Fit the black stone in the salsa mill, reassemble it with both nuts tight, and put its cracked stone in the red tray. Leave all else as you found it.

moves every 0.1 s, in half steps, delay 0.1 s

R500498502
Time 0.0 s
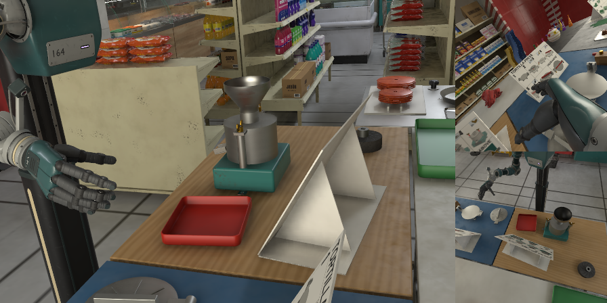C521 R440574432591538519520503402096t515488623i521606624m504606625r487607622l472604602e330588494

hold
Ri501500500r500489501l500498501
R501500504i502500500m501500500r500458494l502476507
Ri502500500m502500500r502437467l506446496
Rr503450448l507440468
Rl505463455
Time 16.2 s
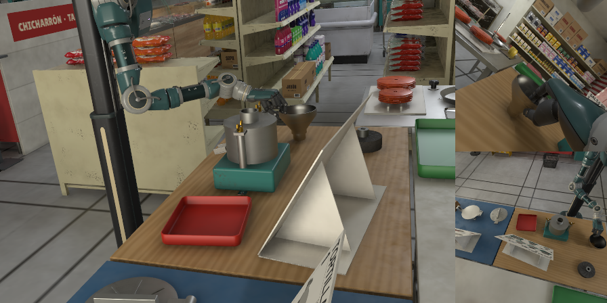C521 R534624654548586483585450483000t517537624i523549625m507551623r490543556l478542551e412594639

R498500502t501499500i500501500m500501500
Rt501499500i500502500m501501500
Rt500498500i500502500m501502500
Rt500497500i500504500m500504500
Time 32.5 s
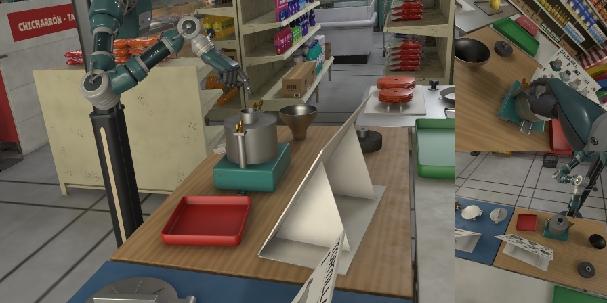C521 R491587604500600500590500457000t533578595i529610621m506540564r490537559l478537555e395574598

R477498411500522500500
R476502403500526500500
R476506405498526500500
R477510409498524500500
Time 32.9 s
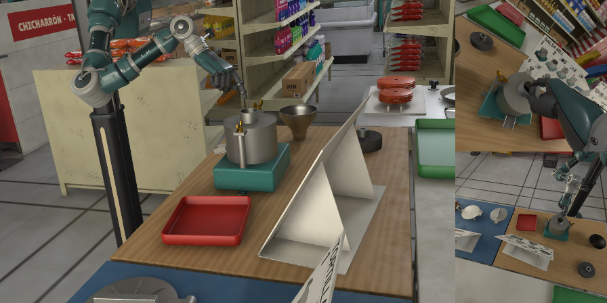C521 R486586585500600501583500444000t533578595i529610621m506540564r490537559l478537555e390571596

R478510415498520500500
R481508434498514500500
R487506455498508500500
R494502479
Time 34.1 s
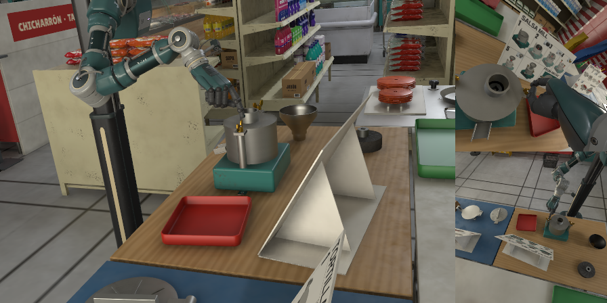C521 R486592566500600500572500431000t533578595i529610621m506540564r490537559l478537555e390571596

R501530506498500500500
R494518509
R491504517
R480498521
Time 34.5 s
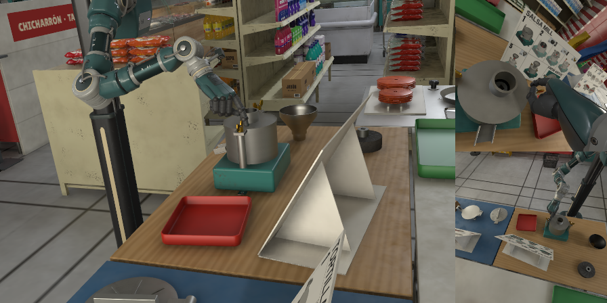C521 R487598567500600500572500431000t533578595i529610621m506540564r490537559l478537555e390573598

R470498521
R461498512
R462498496i499498501
R469498480i498497501
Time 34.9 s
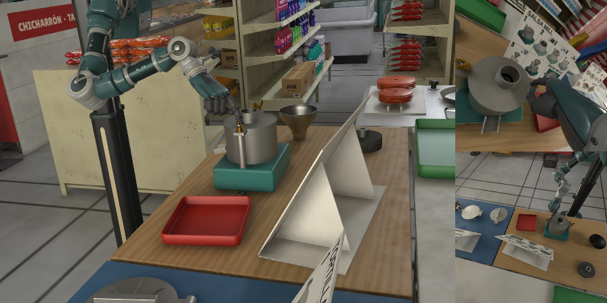C521 R482598571500600499572499431000t533578595i530613620m506540564r490537559l478537555e385574600

R478500472i497496501e481486491
R492500466i497497501
R504498464i497498500
R519498471i498501500
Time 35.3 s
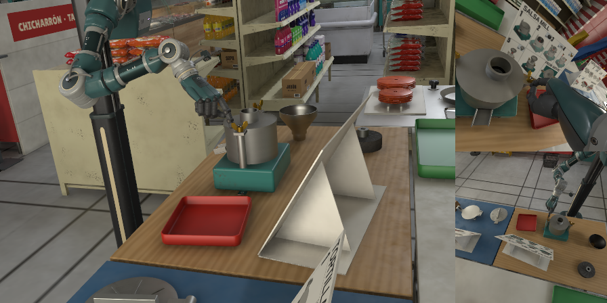C521 R477598565500600500572500431000t533578595i529608622m506540564r490537559l478537555e381572599

R529498483i499502499
R537496498i500504499
R537498510
R530498523i502505498
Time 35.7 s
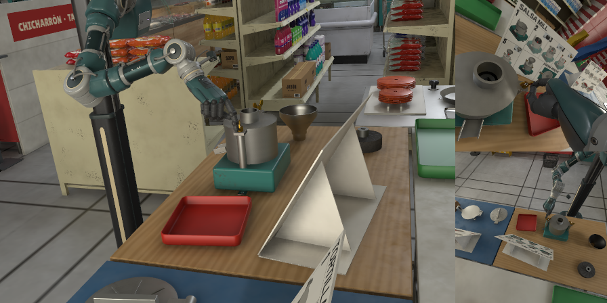C521 R483598560500600500572500431000t533578595i526605623m506540564r490537559l478537555e387571596

R521498534i503505498
R507498542
R493498543i503502499
R476498534i503499500
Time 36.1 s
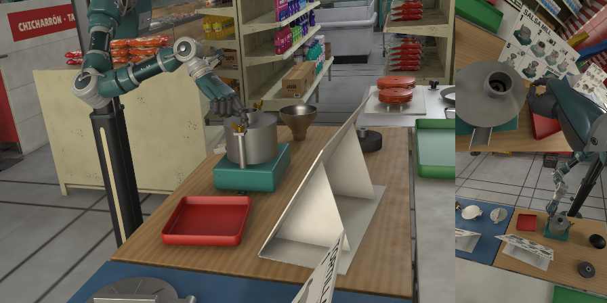C521 R488598565500600499572499430000t533578595i527613620m506540564r490537559l478537555e391572597

R465498524i503499501
R460500509i502499501
R460500495i501497501
R469500480i499496502
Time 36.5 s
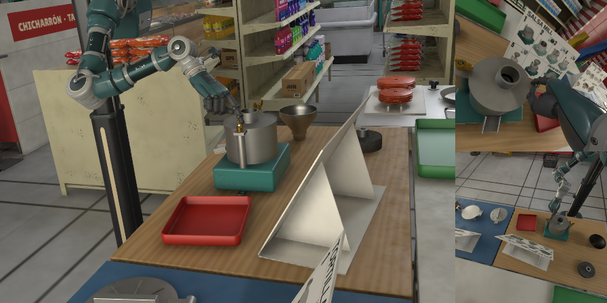C521 R482598571500600499572499431000t533578595i532616619m506540564r490537559l478537555e385573599

R479498470i498495502
R492498464i497495502
R506500465i497495502
R521500471i497497501
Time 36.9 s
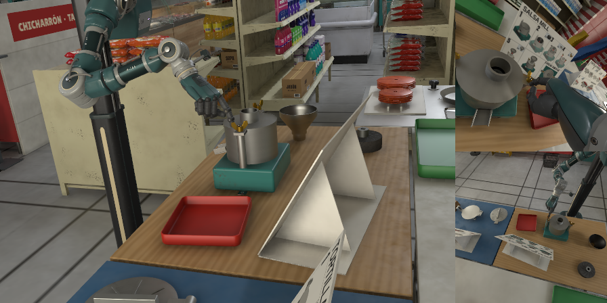C521 R477598565500600500573500431000t533578595i532609621m506540564r490537559l478537555e381572599

R529498483i497500500
R535496498i497502500
R537498510i498503499
R530498523i499504499
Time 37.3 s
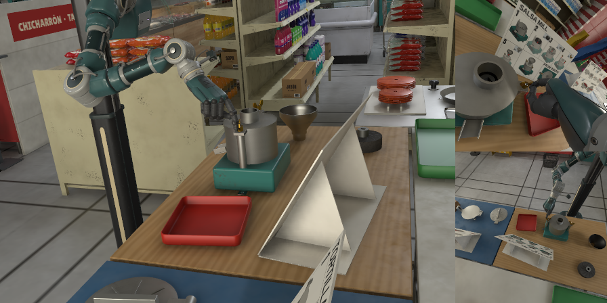C521 R483598560500600500572500431000t533578595i527603623m506540564r490537559l478537555e387571596

R521498534i501505499
R507498542i502505498
R493498543i503504499
R477498539i503502499
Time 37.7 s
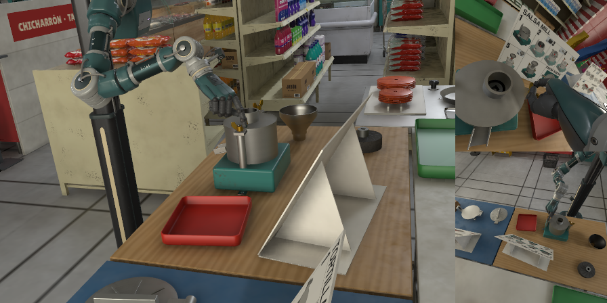C521 R487598565500600499571499430000t533578595i524611621m506540564r490537559l478537555e390572597

R467500527i503498501
R460500509i504497501
R461500493i503496502e464490500
R469500480i501495502
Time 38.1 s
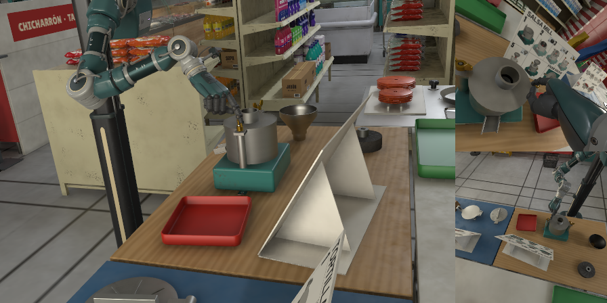C521 R482597571500600499572499431000t533578595i530615619m506540564r490537559l478537555e385573599

R478498472i499495502
R492498466
R506498465i498497501
R521498471i498498500
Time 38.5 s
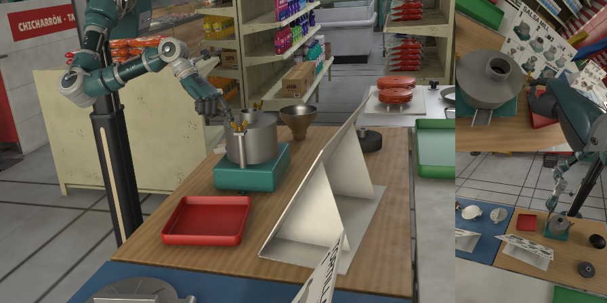C521 R477597565500600500572500431000t533578595i532609622m506540564r490537559l478537555e381571598

R531500483i498500500
R535498498i497502499
R537498510i498505498
R530498523i499506498
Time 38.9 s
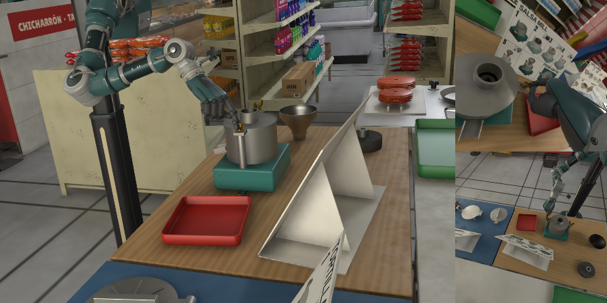C521 R483597560500600500572500431000t533578595i529604623m506540564r490537559l478537555e386570596

R520498536i501506498
R507498542i502505499
R493498543i502502500
R475498536i503499501
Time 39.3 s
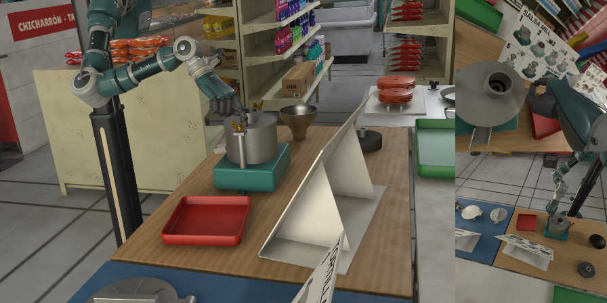C521 R487597565500600499572499430000t533578595i526612620m506540564r490537559l478537555e390571596

R465498524i503497501
R460500509i502495502
R460500495i501495502
R469500480i499495502
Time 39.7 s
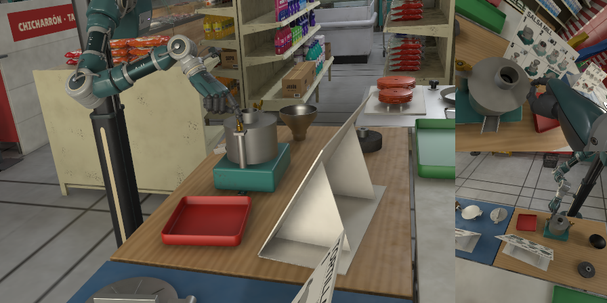C521 R482597570500600499572499431000t533578595i530614620m506540564r490537559l478537555e384572599

R479500470i498496501
R494500466
R508498467
R521498471i497500500
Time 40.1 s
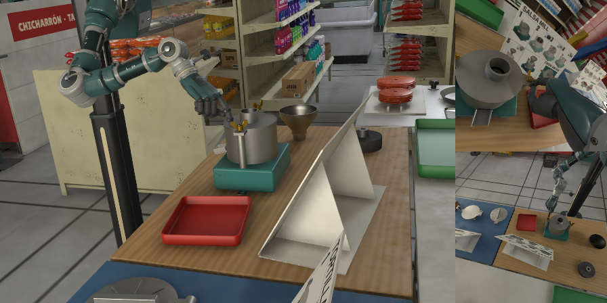C521 R477597565500600500572500431000t533578595i531607622m506540564r490537559l478537555e381571598

R530498481
R535498498i498502500
R536498512
R530498525i500505499e523500494
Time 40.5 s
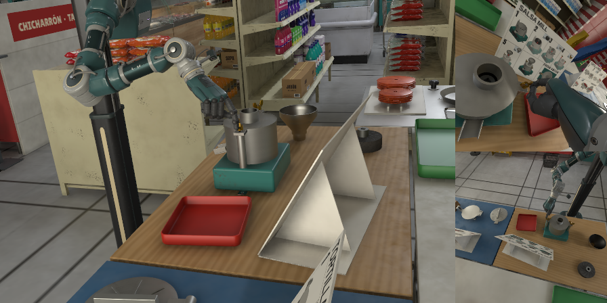C521 R483597560500600500572500431000t533578595i527604623m506540564r490537559l478537555e386570595

R521498534i502505498
R505496541i502505498
R493498543i503504498
R475500536i503501500
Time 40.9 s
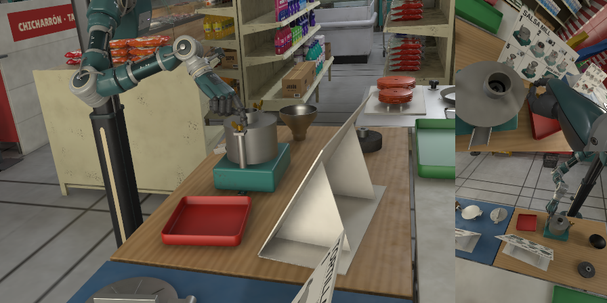C521 R487597565500600499571499430000t533578595i525612621m506540564r490537559l478537555e390571595

R465500526i503498501
R460498507i503497501
R463498492i501496501
R474500483i500497501
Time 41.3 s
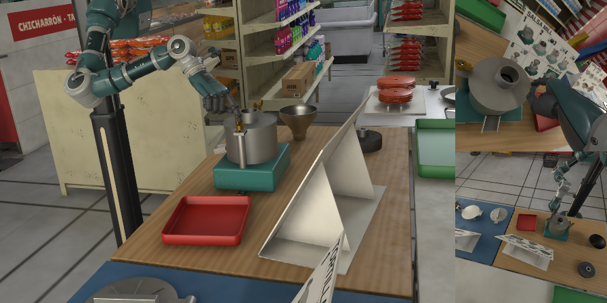C521 R481597571500600499572499431000t533578595i529613620m506540564r490537559l478537555e384572598

R485500481i499498501
R493498483
R496498487
hold
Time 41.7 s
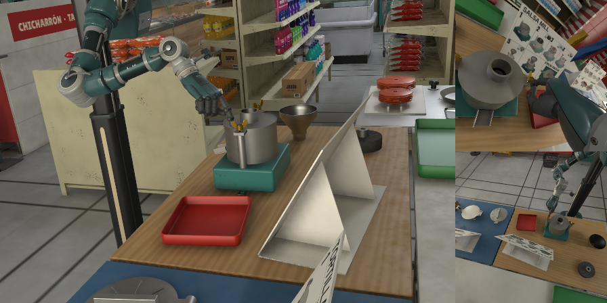C521 R478597566500600500572500431000t533578595i529610621m506540564r490537559l478537555e380571598

R498498500
hold
hold
R500500510
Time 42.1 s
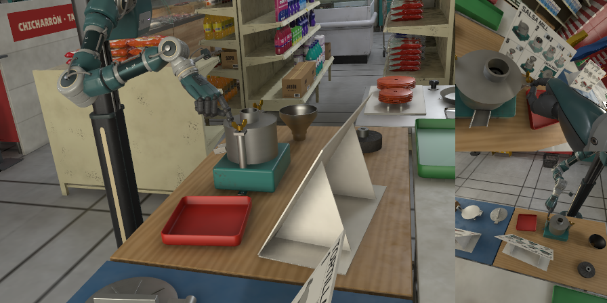C521 R477597565500600500572500431000t533578595i529610621m506540564r490537559l478537555e380570597

R503498519
R504494523
R507488519
R504478513
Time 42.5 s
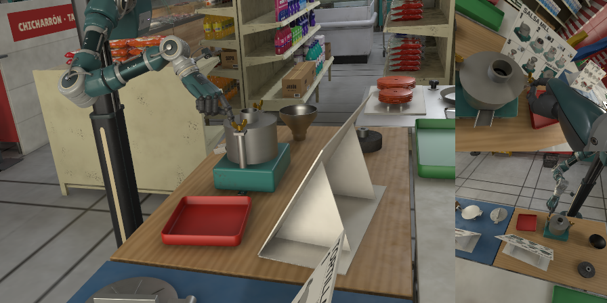C521 R478596568500600499572499431000t533578595i529610621m506540564r490537559l478537555e381571598

R501464504
R500454502
R504452499500502500500
R520462487500508500500
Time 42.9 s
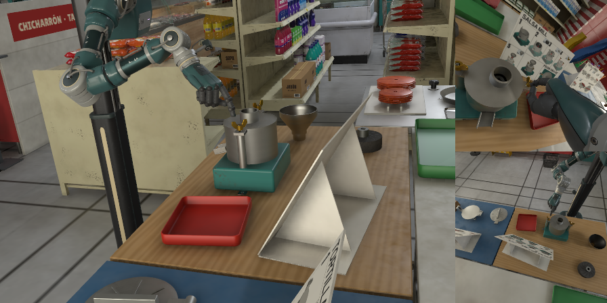C521 R479590569500600499572499431000t533578595i529610621m506540564r490537559l478537555e383569596

R539474474500512500500
R557490461500518500500
R564502456500520500500
R555506463500516500500
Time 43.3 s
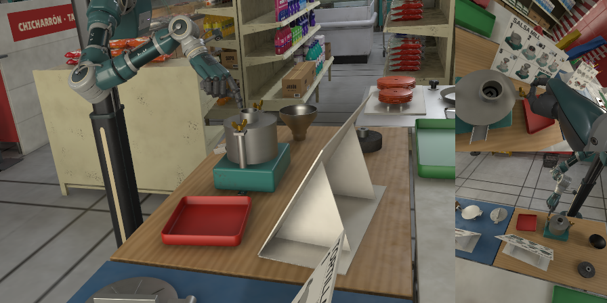C521 R487584563500600500565500424000t533578595i529610621m506540564r490537559l478537555e394566591

R537506476498510500500
R516502491
R502500500
R498498502
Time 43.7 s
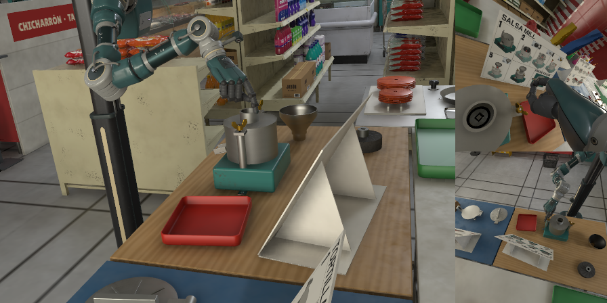C521 R496586557499600500559500419000t533578595i529610621m506540564r490537559l478537555e404565590

hold
hold
Rt499494508i499499501m500499504
Rt497472524i497498502m499500522r500501501
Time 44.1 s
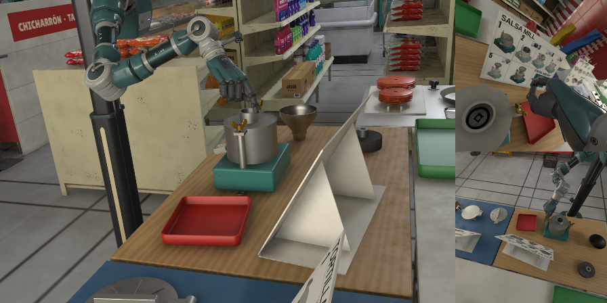C521 R496586557500600499559500419000t533578595i529610621m506540564r490537559l478537555e403565590

Rt491443531i496497503m499526553r500500502l501501501
Rt487428521i496496502m501559554r500501505l501501503
Rt485438505m501558534r500501504
Rt490462496
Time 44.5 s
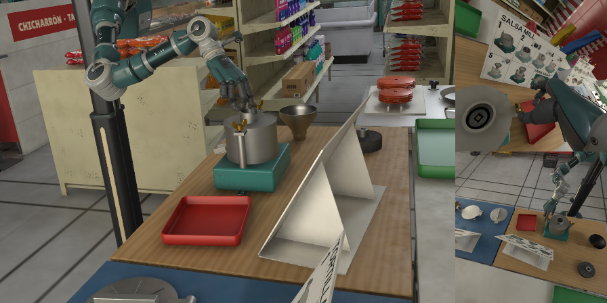C521 R496586557500600499559500419076t520505627i524603625m506588626r490538563l479538557e403565590

Rm501518500r500501501l500500501
Ri500504499r500501501
Rr500501501l501501501
Rr500501501
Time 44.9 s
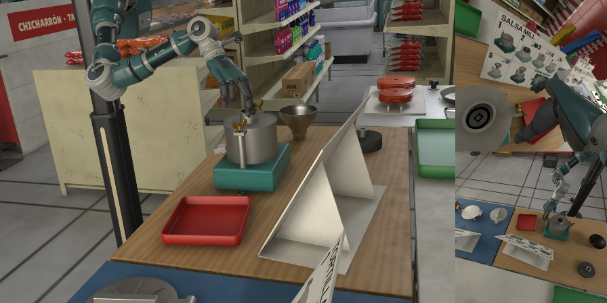C521 R496586557500600499559500419096t515488623i524604625m507605626r490539564l479538558e403565590

Rr500501501l500501501
Rr500500501
Rt500505501i500496501m500499499
R497506504500502500500t500512501i500491501m500493499
R497516504500506500500t500516501i500486501m500488500
R500524502500510500500t499514500i500488500m500487500
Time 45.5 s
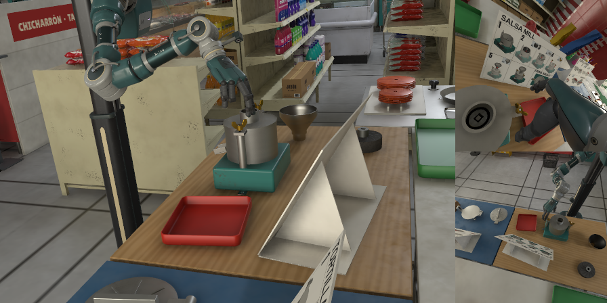C521 R496586557500600499559500419094t516493624i524601625m507604625r490540566l479539559e403566590

R500524502500512500500t499513500i500489500m500487500
R499522504500510500500t500513500i500489500m500488500
R499522504t500513500i500488500m500488500e497504504
R497524504t500511500i500489500m500488500
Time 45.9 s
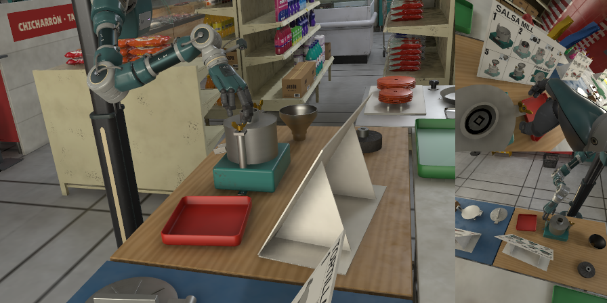C521 R496592557500600500552500415059t515511624i524585626m507587625r490540566l479539559e404568592

R498524502t500508500i500489500m500488500
R498518502t500508500i500488500m500488500
R498510502t500509500i500487500m500488500
Rt500509500i500489500m500488500
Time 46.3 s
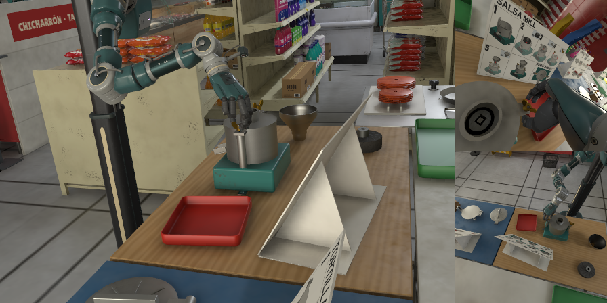C521 R496597557500600500552500415032t515523624i524570626m507571625r490540566l479539559e403569593

R499502504t500504500m500495500
R499500504t500503500i500499499m500495500
R497498504t500503500m500495500
R497496504t500504500
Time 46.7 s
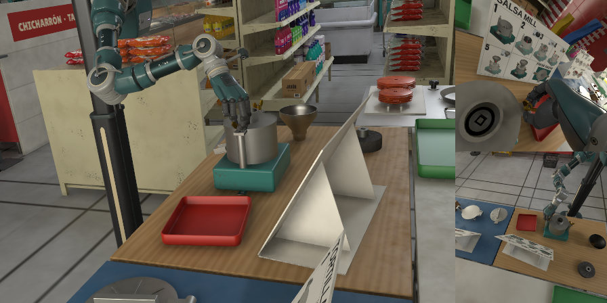C521 R496598557500600500552500415015t515531624i524561626m507561625r490540566l479539559e403569593

R497494504t500505500m500501500
Rt500505500i499500500
Rt500502500i500499500m499496499
Rt501508497i499495499m499491497r500501499l500500499
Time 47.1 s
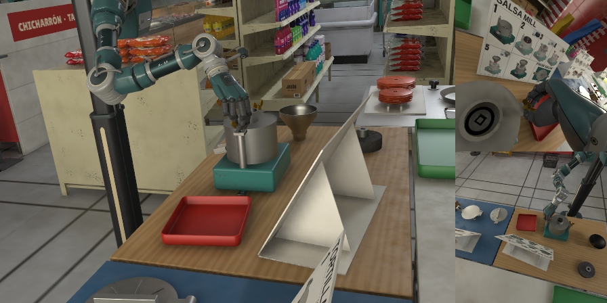C521 R496597557500600500552500415012t515535625i524563625m507561626r490540566l479539559e403569593

Rt502514494i499491497m499488495r500500497l501500497
Rm500491496
R498496502t501514495i499492497m500491496r500500497l501501497
R497492504r500500497l501500498
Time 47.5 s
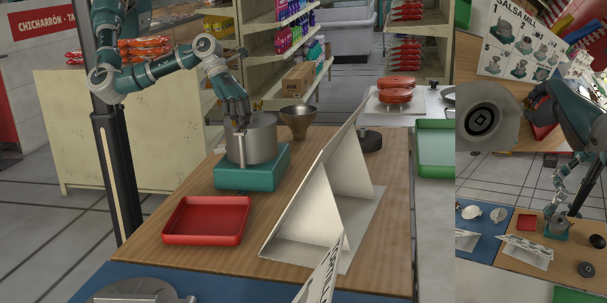C521 R496597557500600500552500415008t516536624i524561625m506558625r490540563l479539557e403569593

Rt500514496i499493498r500500497l500500498
Rt500514495r500500497l500500498
Rt500516495i498492498r500500497l500500498
Rl500501498
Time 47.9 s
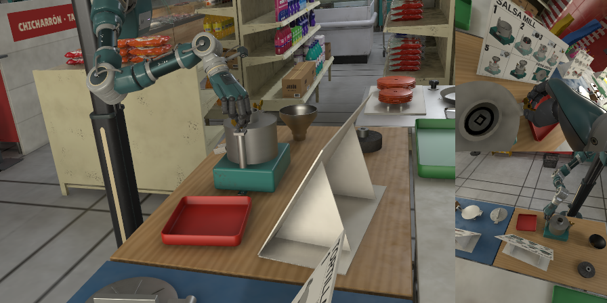C521 R496596557500600500552500415008t516536624i524561625m506558625r491540560l479540554e403569593

Rr499501498l500501498
R500486502
R500468502
R501456506t499513495r500501499l500501499
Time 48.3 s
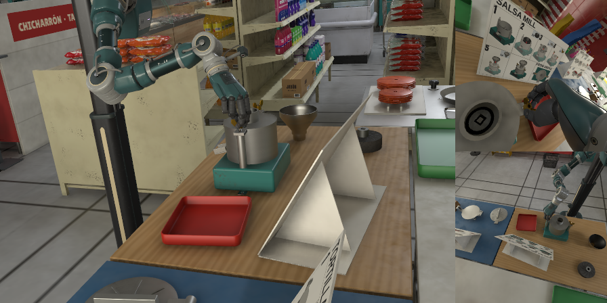C521 R496596557500600500552500415008t516536624i524561625m506558626r490541557l479541552e403569593

R504452511i499492497
R522460528500496500500r500502499
R540470551500490500500i499493498m500492497
R553484570500488500500
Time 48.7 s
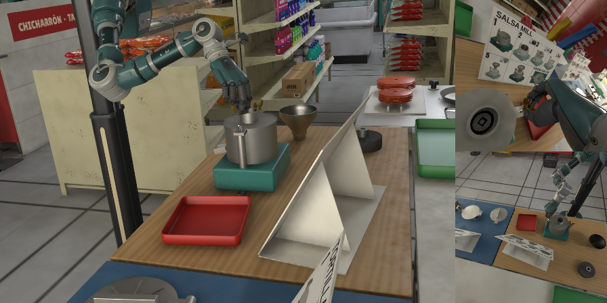C521 R498586559500600500553500415008t515535624i524560625m506557626r490542556l478542551e407567591

R562494578500486498500
R563504580500484498500
R561514580500482500500
R561522580500480500500
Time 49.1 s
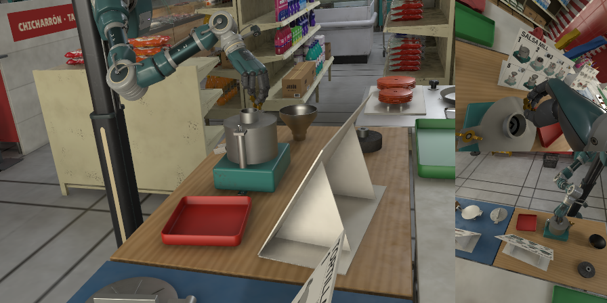C521 R512585575500600500562500421008t515536624i524561625m507558626r490543556l478542551e419569596

R561526580500478498500
R558532577500478498500
R556540575500480500500t501516494i498493497m499491495e537508531
R555548570500480500500t501518494i498491497m499490495
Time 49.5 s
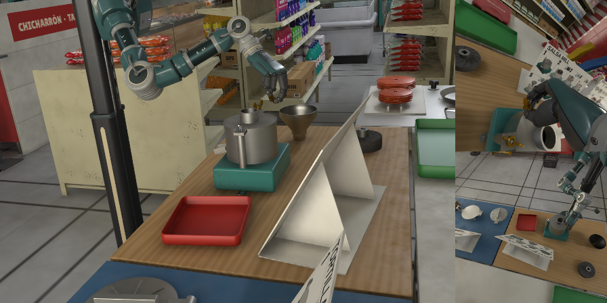C521 R526591591500600500573500432008t515536624i524561625m507558626r490543556l478542551e429572603

R554552566500478498500t501520493m499489495
R548562563500480498500i498490497m499489495
R543570558500480498500t501520492
R538578551500482498500
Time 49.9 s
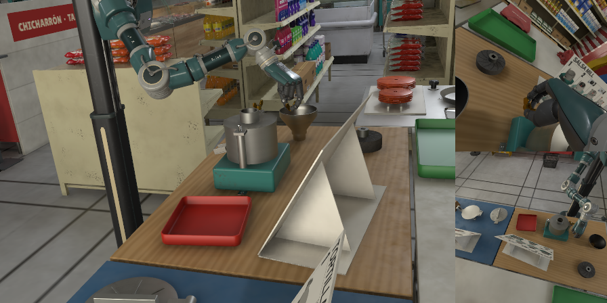C521 R538604606499600500583500444008t515536624i524561625m507558626r490543556l478542551e437574610

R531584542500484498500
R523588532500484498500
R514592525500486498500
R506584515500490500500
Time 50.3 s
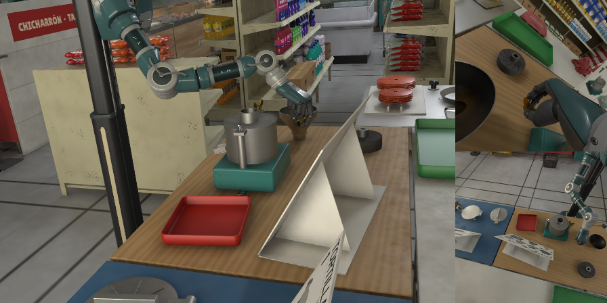C521 R546622615500600500590500456007t515537624i524561625m507558626r490543556l478542551e440576618

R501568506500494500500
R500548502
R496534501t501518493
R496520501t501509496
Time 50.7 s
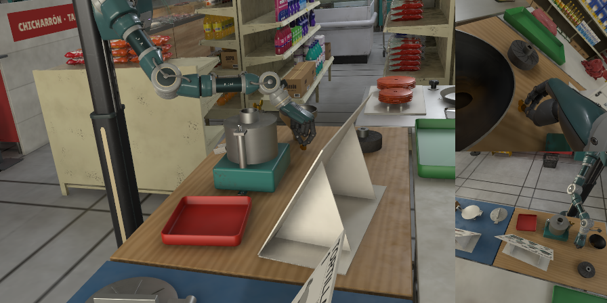C521 R547638617499600500592501461000t516546621i523555624m506552623r490543556l478542551e442578623

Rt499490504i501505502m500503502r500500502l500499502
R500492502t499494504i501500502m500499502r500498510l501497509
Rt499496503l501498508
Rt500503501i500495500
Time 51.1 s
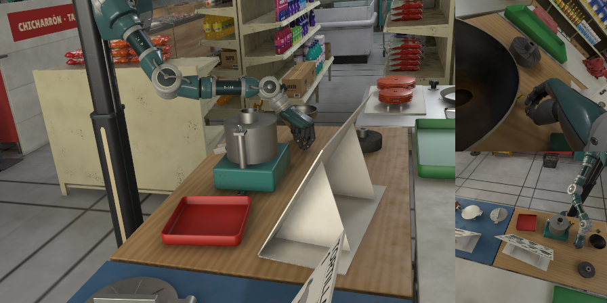C521 R547640617500600500592500460000t515540624i524557625m506553625r490542559l478540554e442578623

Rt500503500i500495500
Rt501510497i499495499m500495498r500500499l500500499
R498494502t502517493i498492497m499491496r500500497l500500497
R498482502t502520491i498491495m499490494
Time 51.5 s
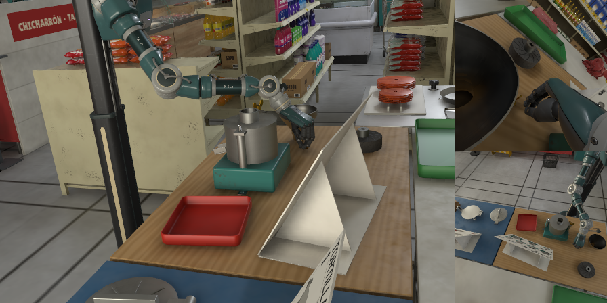C521 R547639617500600500592500460000t515542625i524552626m506551626r490541566l479539559e442578623

R498470502t502516493i498494497m499493495l501500499
R497462504t501502498i500503500m500503499r500500501l501500501
R498454502t500485501i500513501m501515501r500500502l500500502
R498444502t499478501i501515501m500518501r500500502
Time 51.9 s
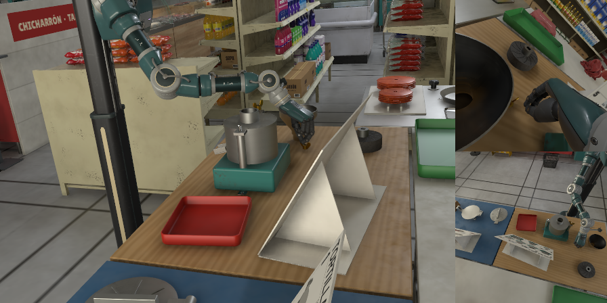C521 R547634617500600500592500460000t516545623i524553625m506551625r490540563l479539557e441578621

R494430499500502500500i500515500m500516500r500500502l500500502
R487414496500506500500m499508500
R475404492500508502500t500496500
R462402485500510502500
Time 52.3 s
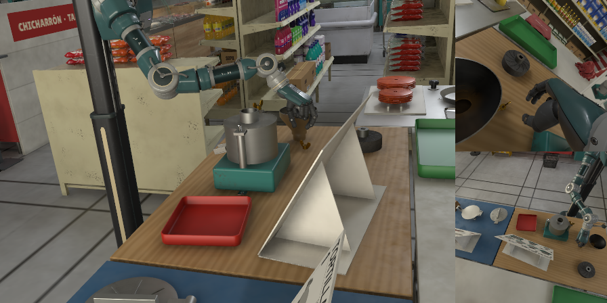C521 R546619616500600500591500458030t515524624i524569625m506570625r490540566l479539559e440576618

R451406479500510500500
R439412475500510500500e473486457
R430420472500512502500
R425430467502512502500
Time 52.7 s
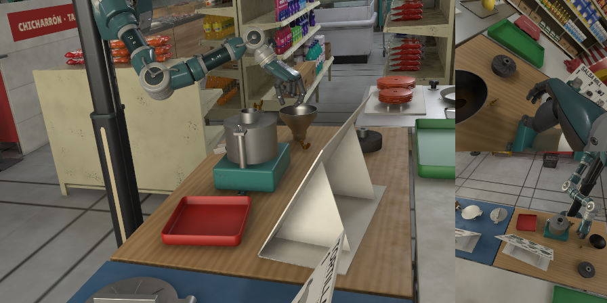C521 R536599612500600500588500452033t515523624i524571625m506571625r490540566l479539560e435574610

R421442466502510502500
R419454466500508502500
R428474469500506502500
R451496479
